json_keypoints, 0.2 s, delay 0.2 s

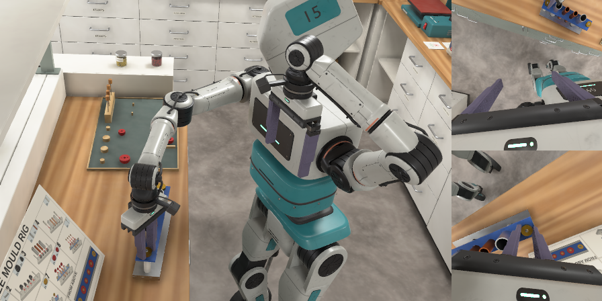R 544 55 101, 0 0 -100, 89 46 0, 29. L 252 215 455, 0 0 -100, 0 -100 0, 128. Base. Camera 870 970 1169, -41 -69 -60, -88 47 7
{"right": {"points": [544.0, 55.1, 220.9, 522.5, 44.2, 100.9, 565.6, 66.7, 100.9]}, "left": {"points": [252.0, 215.2, 574.7, 252.0, 141.0, 454.8, 251.9, 289.0, 454.6]}, "base": [0.0, 0.0, 0.000]}

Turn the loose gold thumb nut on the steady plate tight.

{"right": {"points": [543.6, 55.3, 220.9, 524.5, 53.8, 100.9, 563.0, 57.6, 100.9]}, "left": {"points": [252.1, 215.7, 574.4, 252.1, 141.5, 454.6, 252.1, 289.5, 454.3]}}
